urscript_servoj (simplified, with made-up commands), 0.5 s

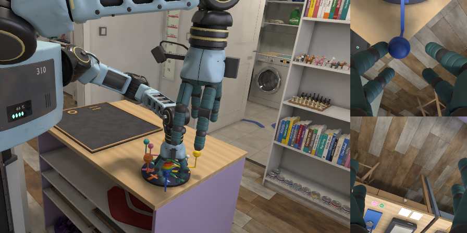R joints 128 4 -124 43 -43 100 121, 563 -94 1218, 0 0 -100, 0 100 0, 112, tips 19 -66 131, 19 66 131, -19 66 131, -19 -66 131. L joints 43 58 -56 110 -114 91 64, 429 260 870, 0 0 -100, 94 33 0, 41, tips 19 27 131, 19 -30 132, -19 -26 131, -19 26 131. Torso joints 722. Base. Camera 643 -545 1400, -24 90 -35, 95 29 9
right: servoj([2.2326, 0.0645, -2.1726, 0.7425, -0.7529, 1.7433, 2.1140])
right: rq_move(0)
right: set_thumb([0.019, -0.066, 0.131])
right: set_index([0.019, 0.066, 0.131])
right: set_middle([-0.019, 0.066, 0.131])
right: set_ring([-0.019, -0.066, 0.131])
left: servoj([0.7493, 1.0103, -0.9784, 1.9249, -1.9972, 1.5842, 1.1198])
left: rq_move(162)
left: set_thumb([0.019, 0.027, 0.131])
left: set_index([0.019, -0.030, 0.132])
left: set_middle([-0.019, -0.026, 0.131])
left: set_ring([-0.019, 0.026, 0.131])
set_torso([0.722])
set_base([0.000, 0.000, 0.0000])

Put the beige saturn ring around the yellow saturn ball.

right: servoj([2.2261, 0.0579, -2.1733, 0.7280, -0.7536, 1.7472, 2.1089])
left: servoj([0.7558, 1.0022, -0.9784, 1.9023, -1.9979, 1.5826, 1.1035])
left: rq_move(194)
left: set_index([0.019, -0.018, 0.129])
left: set_middle([-0.019, -0.027, 0.131])
set_base([0.000, 0.000, -0.0001])
